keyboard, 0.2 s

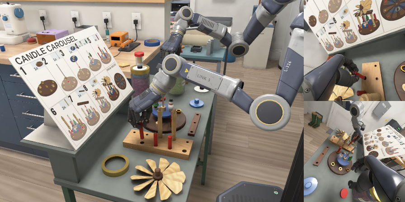R 83 387 1046, -4 100 -5, -54 -6 -84, 33, tips 14 23 124, 24 71 125, 7 71 125, -10 40 66, -22 39 59. L -48 473 719, 0 100 0, 98 0 18, 6, tips 15 -37 125, 24 -60 126, 6 -57 125, -9 -40 61, -21 -40 55. Base. Camera 1380, -1 47 88, 100 2 0

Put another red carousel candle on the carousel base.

R> x1 L> d4 r11 w31 e4 x6 ring -1 -1 -1
